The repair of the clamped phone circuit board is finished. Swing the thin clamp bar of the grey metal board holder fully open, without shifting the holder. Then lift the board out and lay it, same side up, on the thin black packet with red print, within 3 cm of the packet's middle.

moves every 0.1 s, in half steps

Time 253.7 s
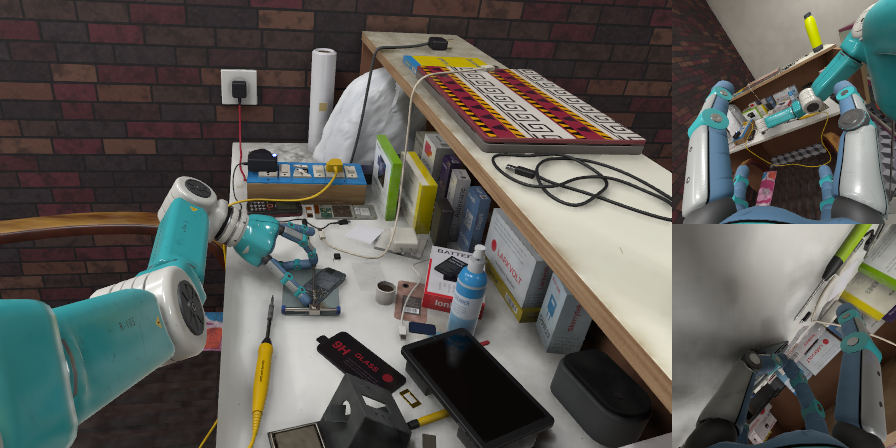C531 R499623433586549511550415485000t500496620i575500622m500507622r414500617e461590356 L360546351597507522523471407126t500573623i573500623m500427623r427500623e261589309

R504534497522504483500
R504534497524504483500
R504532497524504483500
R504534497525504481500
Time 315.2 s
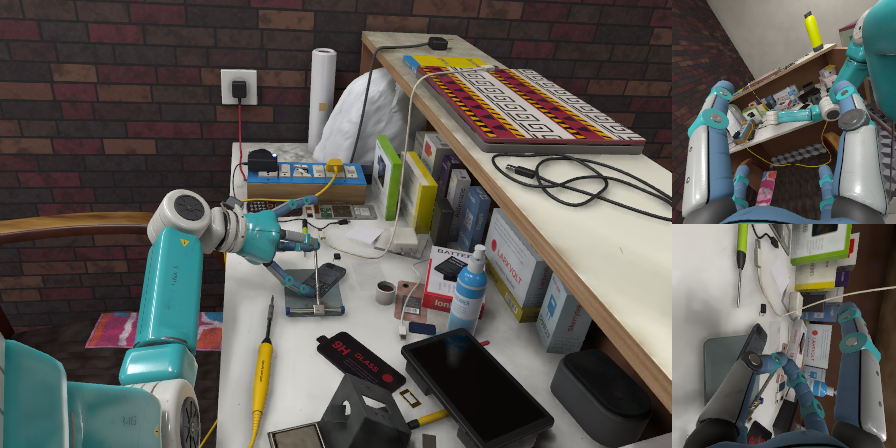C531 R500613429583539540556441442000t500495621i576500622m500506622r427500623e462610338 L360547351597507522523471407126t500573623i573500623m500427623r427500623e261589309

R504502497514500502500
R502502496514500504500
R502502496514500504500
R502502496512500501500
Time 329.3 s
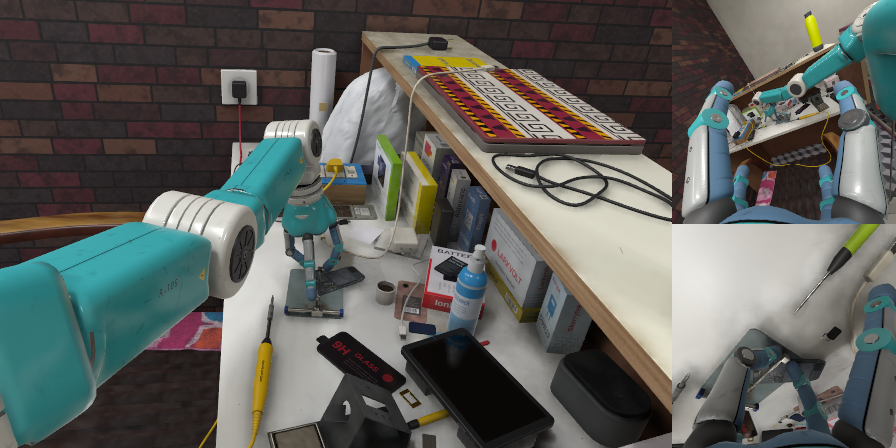C531 R503624433521598499598479493012t500487623i596500608m500513623r404500608e473571363 L360547352597507522523470407126t500573623i573500623m500427623r427500623e261589309

hold
hold
hold
R500500500t500505500m500495500
hold
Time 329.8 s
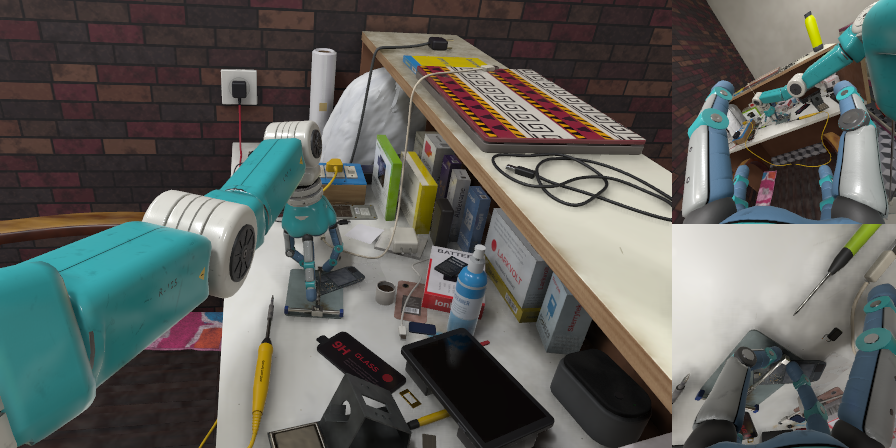C531 R503624433521598499598479493010t500489623i596500608m500512623r404500608e473570364 L360547352597507522523470407126t500573623i573500623m500427623r427500623e261589309

R500500500t500505500m500499500
R500500500t500505500
R500502500498500500500t500505497m500489494
Rt500514490i497500503m500472482r503500502
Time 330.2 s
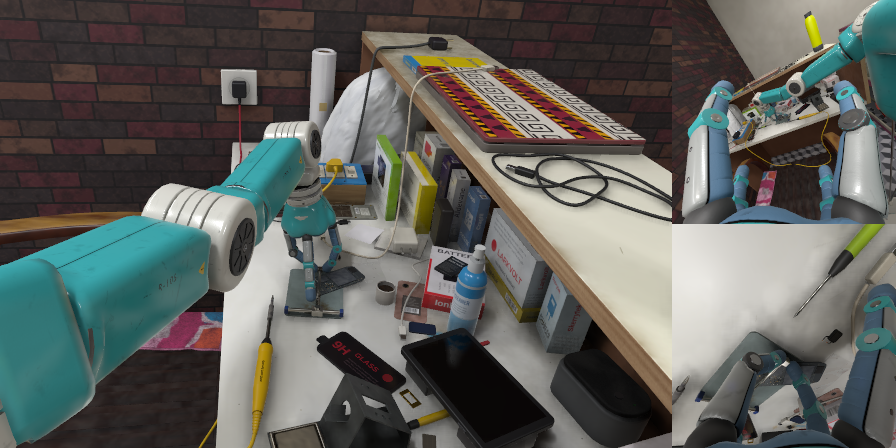C531 R503624434521598499598479493005t500494623i596500608m500512624r404500608e473568364 L360547351597507522523470407126t500573623i573500623m500427623r427500623e261589309

R502502498t500522481i495500504m500461466r505500504
Rt500524480i495500504m500461463r505500504
Rt500523481i495500504m500462464r505500504
Ri495500504r505500504
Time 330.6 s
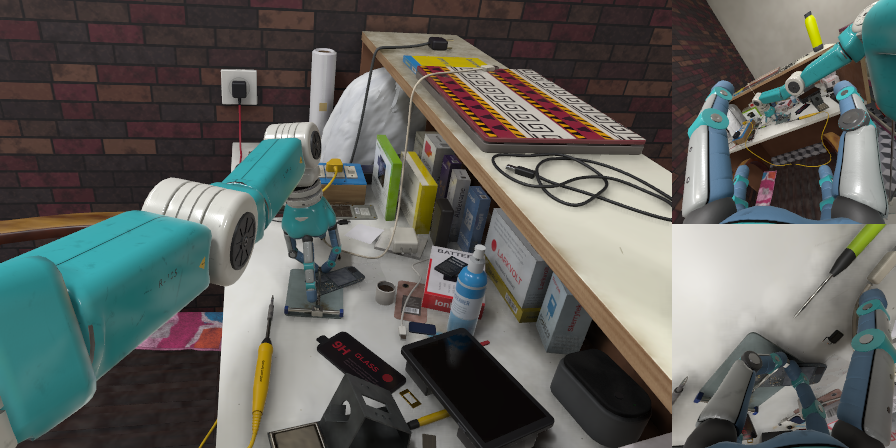C531 R503625433521598499598479493001t500495621i591500613m500510623r409500612e473568364 L360547352597507522523470407126t500573623i573500623m500427623r427500623e261589309

Ri495500504r505500504
Ri494500504r506500504
Rt500522482i494500504r506500504
Ri494500504r506500504
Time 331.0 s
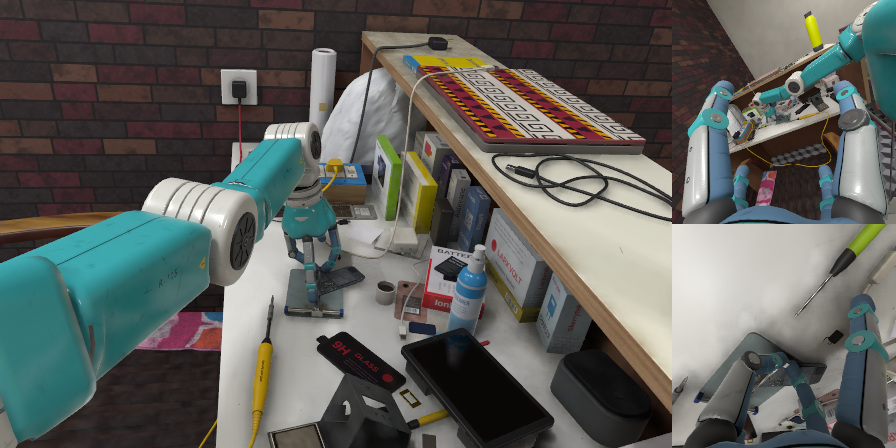C531 R503625433521598499598479493001t500495621i585500617m500510623r415500617e473568364 L360547352597507522523470407126t500573623i573500623m500427623r427500623e261589309

Ri494500503r506500503
hold
hold
R498498500500498500500i497500501m500462463r504500502
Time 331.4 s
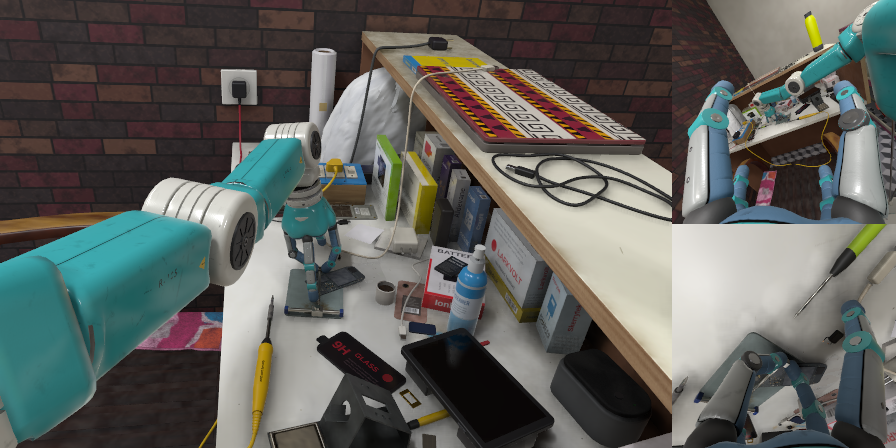C531 R503625433521598498598479494001t500495621i579500620m500510623r420500620e473568364 L360547352597507522523470407126t500573623i573500623m500427623r427500623e261589309

R496498500500496498500i496500502r505500502
R492498499500492498500
R492498499498492498500
R492498499498492498500
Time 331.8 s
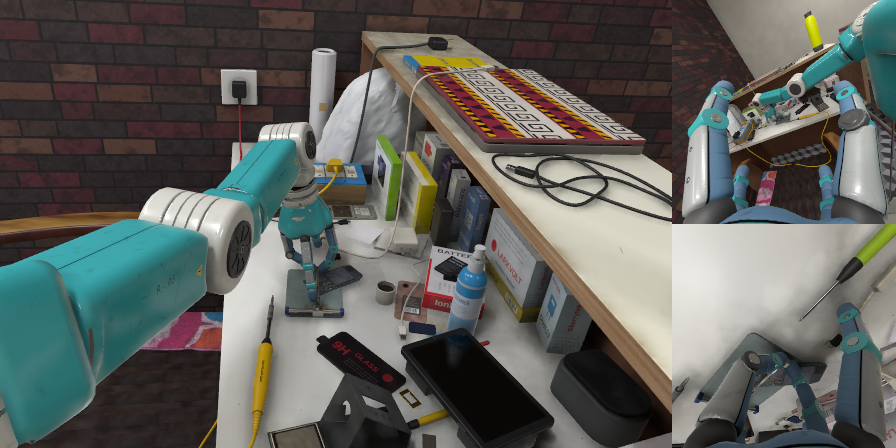C531 R502625434523597499597477499001t500495621i575500622m500510623r423500621e472570364 L360547352597507522523470407126t500573623i573500623m500427623r427500623e261589309

R492498499500492500500
R494498499500492500500
R494500501498494498500
R494500501499496492500
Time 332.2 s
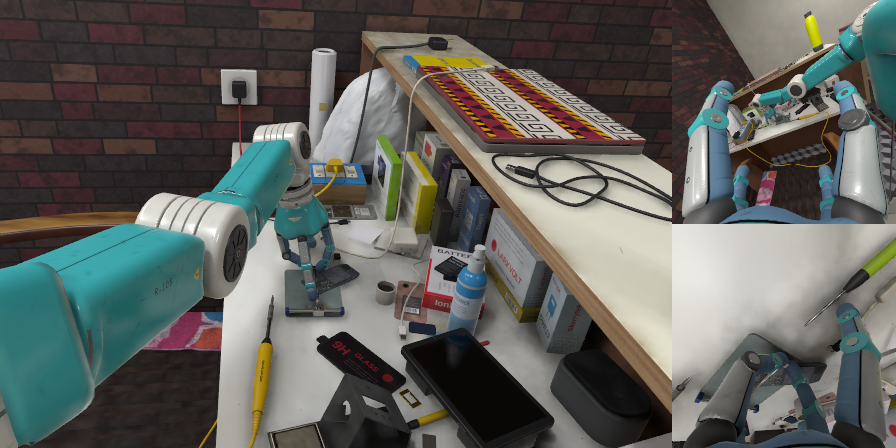C531 R500625434524597499597476504001t500496621i575500622m500510623r424500621e471571364 L360547351597507522523470407126t500573623i573500623m500427623r427500623e261589309

R496500500501496490500t500521483r501500501
R496500500501498488500
R498502500499498488500
R498502500499498488500
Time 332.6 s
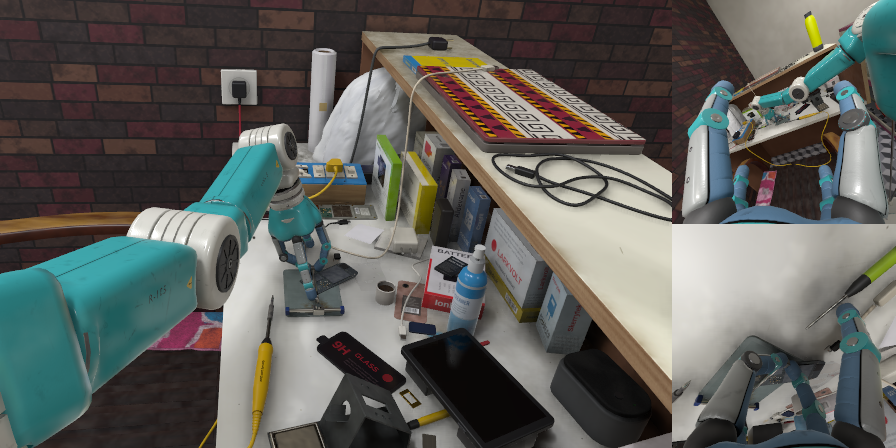C531 R500625434533595500594468506001t500496620i575500622m500510623r424500622e469575363 L360547351597507522523470407126t500573623i573500623m500427623r427500623e261589309

R498502498500498486500
R498504498502500484500t500520485m500461462
R498506498502500484500
R500506498500500484500
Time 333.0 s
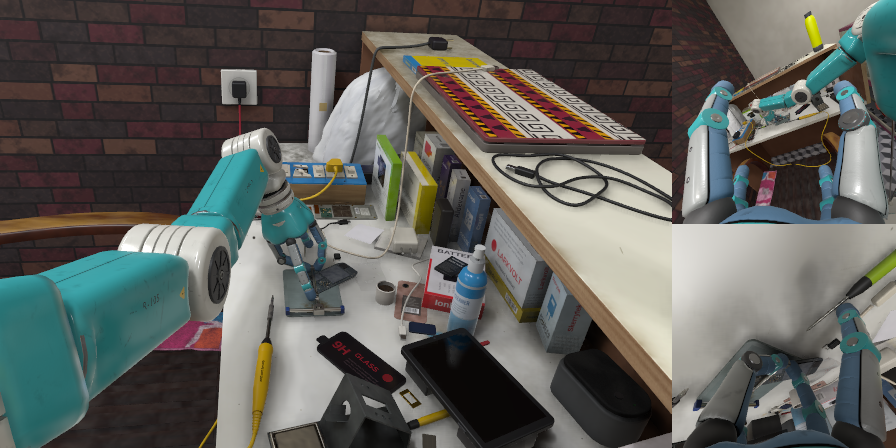C531 R499626434543590501590457506000t500497620i575500622m500511624r424500622e467578362 L360547351597507522523471407126t500573623i573500623m500427623r427500623e261589309

R498508498500502482500t500518486m500460461
R498508498502502482500
R499510496502500484500t500516488m500459460
R499510496502500484500
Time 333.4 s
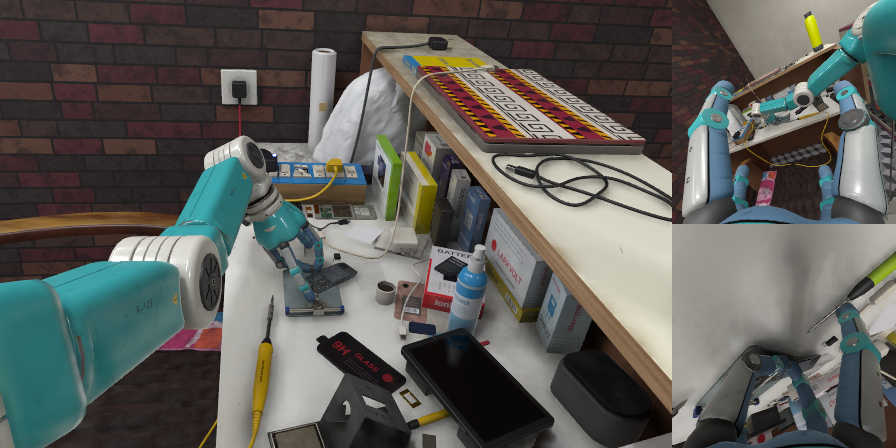C531 R499626434554584502584446505000t500498618i575500622m500512624r424500622e464581361 L360547351597507522523471407126t500573623i573500623m500427623r427500623e261589309

R498510498500500484500
R500510498501500490500t500514490m500459458
hold
hold
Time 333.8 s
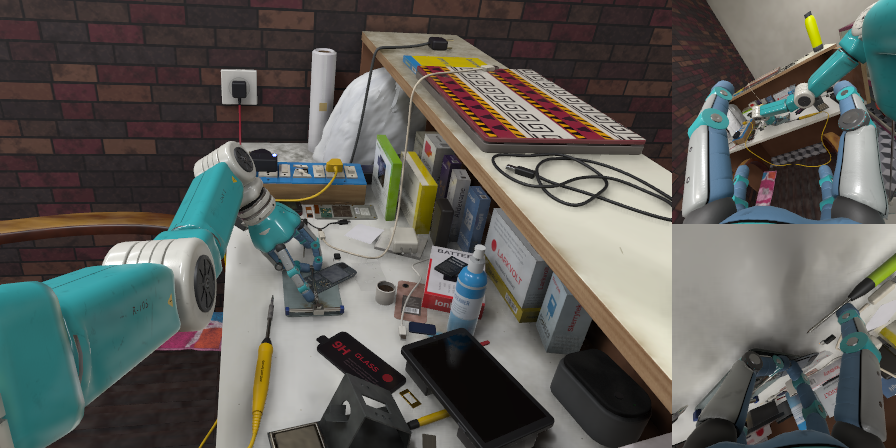C531 R499626434560580502580440505000t500499618i575500622m500512625r424500622e463582361 L360547351597507522523471407126t500573623i573500623m500427623r427500623e261589309

R502510496504502499500t500513492m500458457
R502510496509502495500
R503514494511502493500
R503516494513500494500
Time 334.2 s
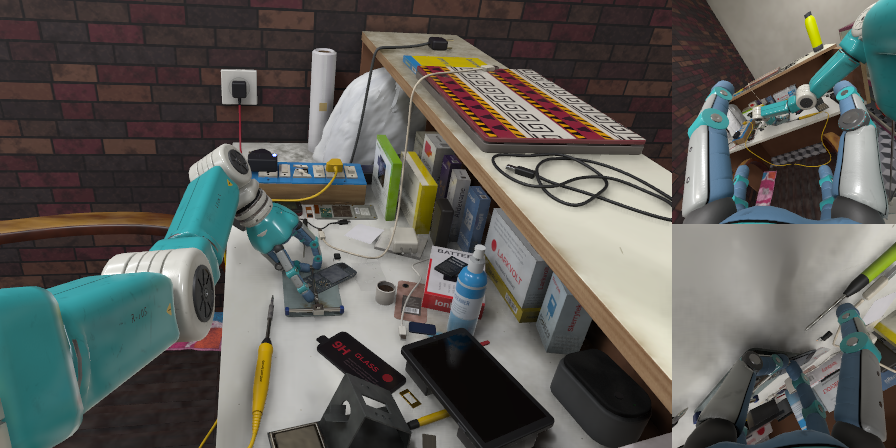C531 R499625434563577505577437501001t500497620i575500622m500511624r423500621e463584359 L360547351597507522523471407126t500573623i573500623m500427623r427500623e261589309

R503518494515500494500t500515490m500458456
R503524492515500494500t500520483m500463466
R503530492515502496500
R505534491518502498500t500522481
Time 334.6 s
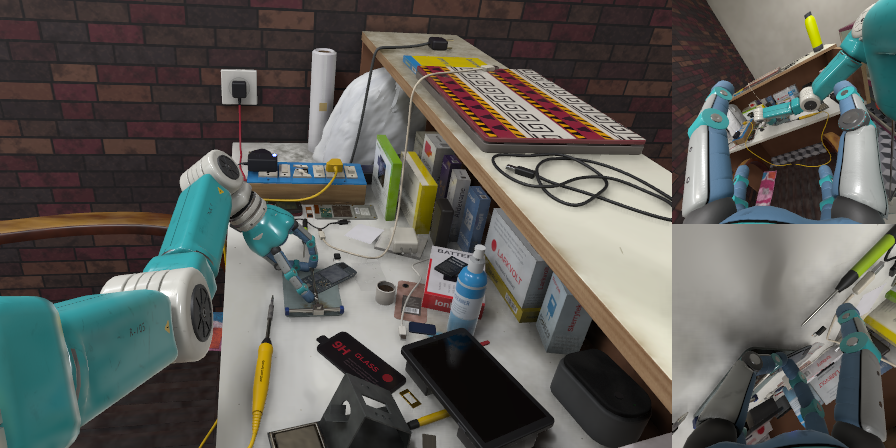C531 R499624434568573510573432498000t500496621i575500622m500506622r423500621e463589357 L360547351597507522523471407126t500573623i573500623m500427623r427500623e261589309

R505538491524502499500
R505542489526502499500
R507546489524502503500
R507548491522502505500
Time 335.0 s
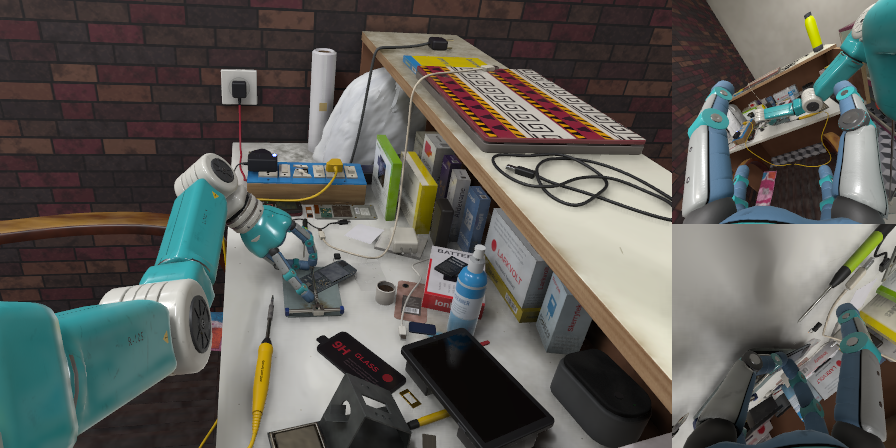C531 R499624433570570512571430496000t500495621i575500622m500506622r423500621e463591355 L360547351597507522523471407126t500573623i573500623m500427623r427500623e261589309

hold
hold
R507546491524504499500
R505544491526506489500
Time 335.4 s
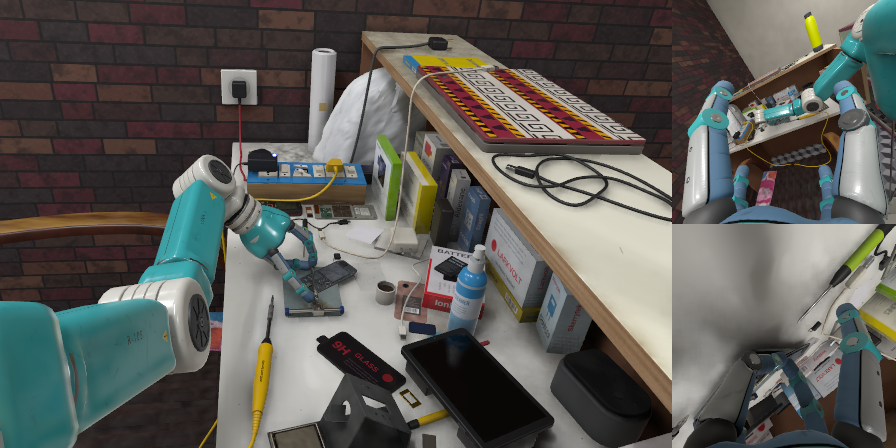C531 R499624433573567512568427494000t500495621i575500622m500505622r422500621e463591355 L360547351597507522523471407126t500573623i573500623m500427623r427500623e261589309

R505544493526504487500
R505542493528504487500
R505540495528506487500
R505538495530506488500
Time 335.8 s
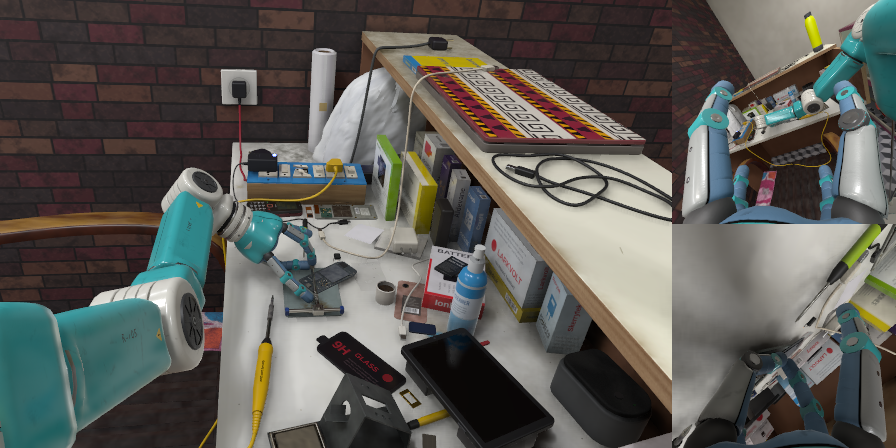C531 R499623434582557512558419491000t500495621i575500622m500505622r422500621e461592355 L360547351597507522523471407126t500573623i573500623m500427623r427500623e261589309

R505536495530506488500
R504536497530506490500
R504536497529504494500
R504534497531502498500
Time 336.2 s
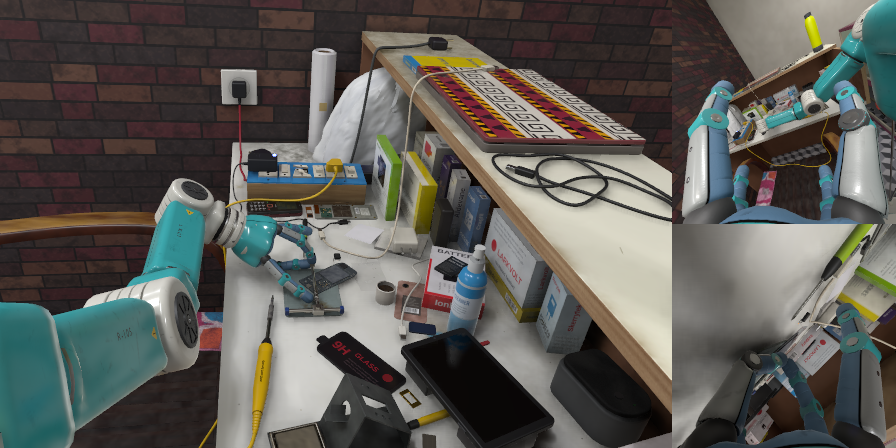C531 R499623433586548513550414487000t500496621i575500622m500506623r422500620e460592355 L360546351597507522523471407126t500573623i573500623m500427623r427500623e261589309

R504536499530504500500
R506536499528504499500
R504536499530502500500
R504536500530504500500
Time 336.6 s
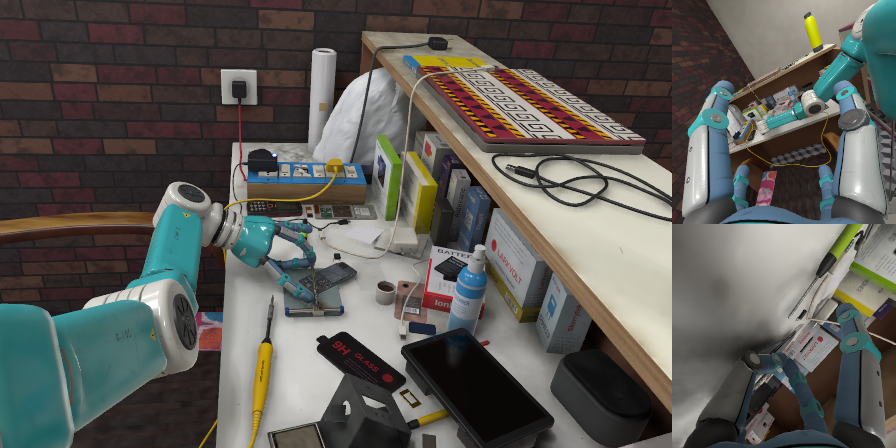C531 R499622433588545514547413484000t500496621i575500622m500506623r421500620e459592355 L360546351597507522523471407126t500573623i573500623m500427623r427500623e261589309

R504536500530504500500
R504536500532502500500
R504534500534502502500
R504536500534504502500
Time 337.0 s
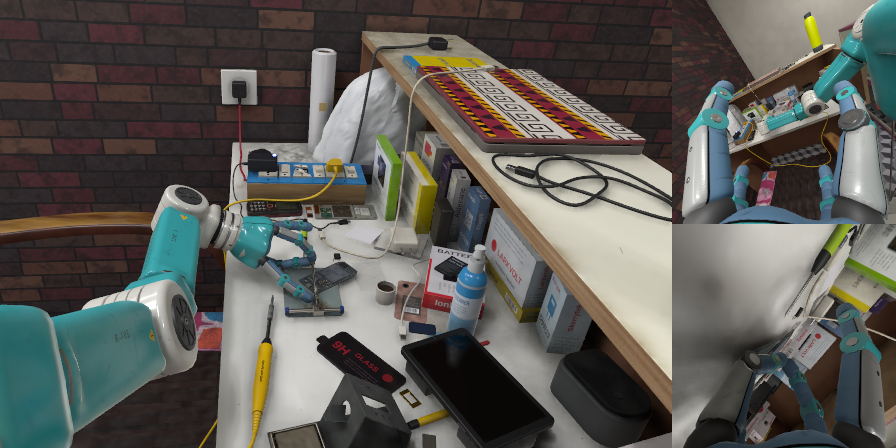C531 R499621433589542514544413480000t500496621i575500622m500506623r421500620e459593354 L360546351597507522523471407126t500573623i573500623m500427623r427500623e261589309

R504536502534504504500
R504536502536502504500
R504536502538502505500
R503536504538504505500
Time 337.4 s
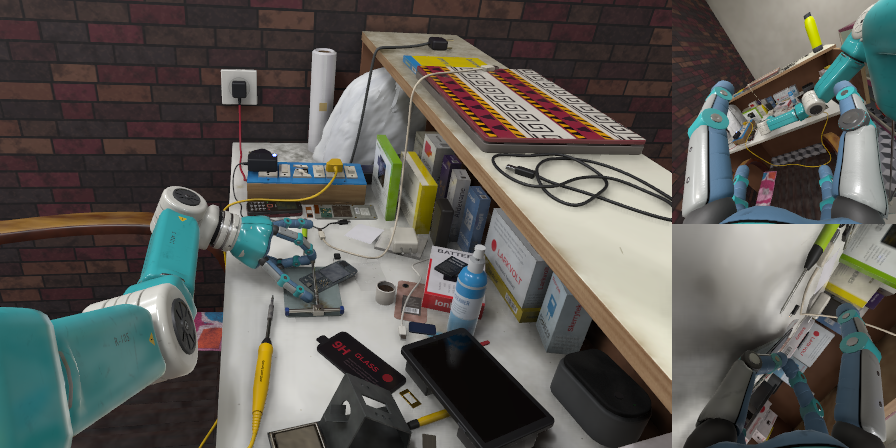C531 R499621433590540515543413477000t500495621i575500622m500506623r421500620e459593354 L360546350597507522523471407126t500573623i573500623m500427623r427500623e261589309

R503538504
hold
hold
R503540504531502508500
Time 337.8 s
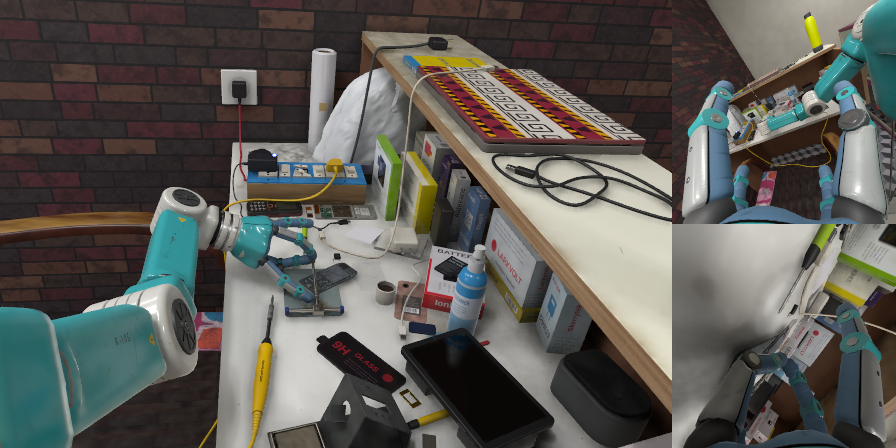C531 R499621433590540516543413476000t500495621i575500622m500506623r421500620e459593354 L360546351597507522523471407126t500573623i573500623m500427623r427500623e261589309

hold
R504538502533502508500
R504536502537502511500
R504534500537502511500
